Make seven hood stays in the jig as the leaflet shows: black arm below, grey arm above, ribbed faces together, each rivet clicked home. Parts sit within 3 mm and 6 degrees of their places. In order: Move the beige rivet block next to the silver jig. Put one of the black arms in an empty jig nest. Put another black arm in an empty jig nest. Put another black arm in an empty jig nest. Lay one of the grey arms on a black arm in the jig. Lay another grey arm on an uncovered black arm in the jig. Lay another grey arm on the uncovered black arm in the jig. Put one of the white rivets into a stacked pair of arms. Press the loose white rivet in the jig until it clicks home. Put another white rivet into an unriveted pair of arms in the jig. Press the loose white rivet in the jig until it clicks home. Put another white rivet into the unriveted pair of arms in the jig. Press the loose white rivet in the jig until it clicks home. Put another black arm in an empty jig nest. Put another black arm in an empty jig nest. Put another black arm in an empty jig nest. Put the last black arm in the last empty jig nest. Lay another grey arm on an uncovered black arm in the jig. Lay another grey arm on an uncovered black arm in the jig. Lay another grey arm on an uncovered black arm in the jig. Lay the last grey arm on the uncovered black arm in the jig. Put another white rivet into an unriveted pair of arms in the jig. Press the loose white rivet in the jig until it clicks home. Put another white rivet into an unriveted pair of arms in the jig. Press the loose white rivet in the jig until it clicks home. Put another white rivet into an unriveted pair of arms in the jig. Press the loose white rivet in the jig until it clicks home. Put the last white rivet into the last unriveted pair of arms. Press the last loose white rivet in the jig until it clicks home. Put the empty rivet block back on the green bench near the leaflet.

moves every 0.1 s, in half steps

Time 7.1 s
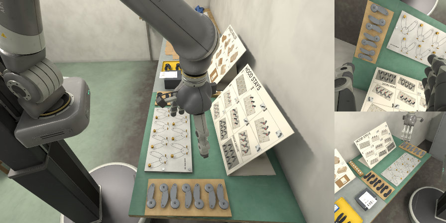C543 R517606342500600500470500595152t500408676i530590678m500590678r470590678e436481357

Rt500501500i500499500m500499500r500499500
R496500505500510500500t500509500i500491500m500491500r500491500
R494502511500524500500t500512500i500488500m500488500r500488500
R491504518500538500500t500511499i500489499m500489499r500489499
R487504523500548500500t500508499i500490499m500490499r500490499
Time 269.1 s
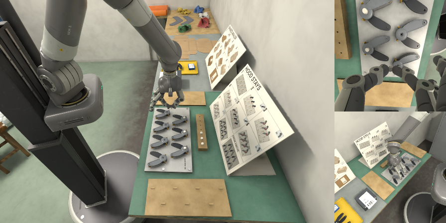C543 R498649420499600500400499505006t500485676i530600673m500514678r470600673e451503380

R467530525
R484528513
R496516505
R499504502
hold
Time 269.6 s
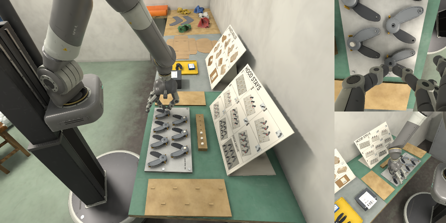C543 R494654424499600500400499505006t500485676i530600673m500514678r470600673e454504383

hold
R502506501489500507500
R502510501480498512500
R503512502483498509500
R502510501
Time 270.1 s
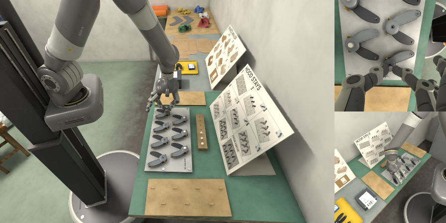C543 R494656424493599490400493504006t500485676i530600673m500514678r470600673e459507388

hold
hold
R499500502
hold
hold
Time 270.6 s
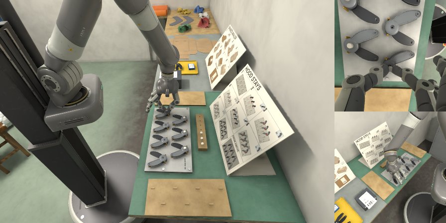C543 R494657424493599489400493504006t500485676i530600673m500514678r470600673e459508389

R500502500
R500506500
R500506500
R500504500
R500504500
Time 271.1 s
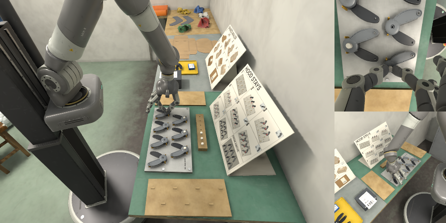C543 R494658424493599490400493504006t500485676i530600673m500514678r470600673e460508389

R500504500
hold
hold
hold
Rt500503499m500496499
Rt500499500m500499500
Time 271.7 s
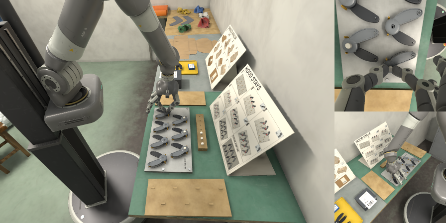C543 R494658424493599489400493504006t500485676i530600673m500515678r470600673e460509389

Rt500498500m500501500
Rt500497500m500503500
hold
Rt500498500
Rt500498500i500511494m500500499r500511494
